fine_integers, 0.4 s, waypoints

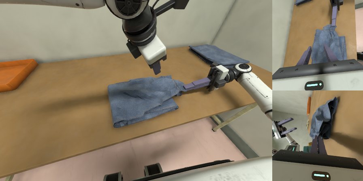R 431 -323 863, 1 96 -27, 0 -27 -96, 3. L 459 -137 995, 46 -41 -79, -88 -29 -37, 56. Base. Head -10 46. Camera 149 -14 1186, 68 -12 -72, -17 -98 0
43095,-32294,86267,-18481,79,-69,347,45897,-13746,99539,22878,-18560,10127,5596,0,0,0,-1737,8031

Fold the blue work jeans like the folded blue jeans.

43312,-31937,87444,-18498,161,-73,3791,45847,-13770,99557,22815,-18534,10208,5596,15,1,6,-1734,8031
